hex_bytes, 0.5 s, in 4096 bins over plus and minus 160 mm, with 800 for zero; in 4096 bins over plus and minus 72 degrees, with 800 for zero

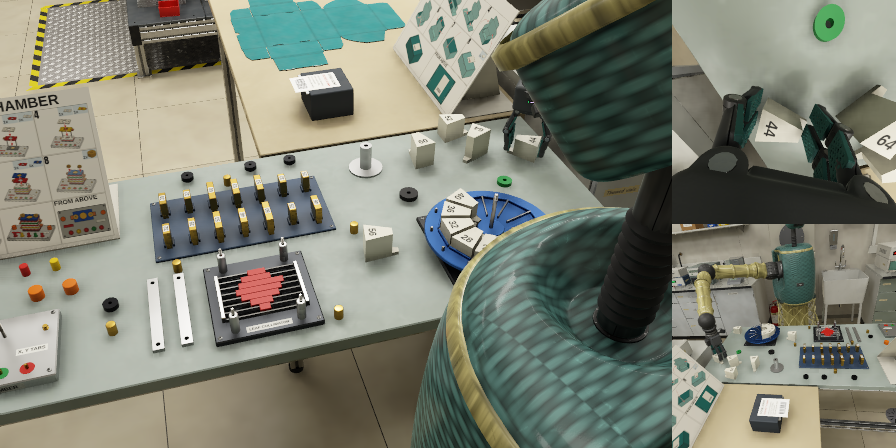R 417 854 1299, 1 100 -1, -91 1 40, 63. Base. Camera 899, -1 64 77, 100 1 0

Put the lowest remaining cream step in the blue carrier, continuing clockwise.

8048037C88008008009F4800800800
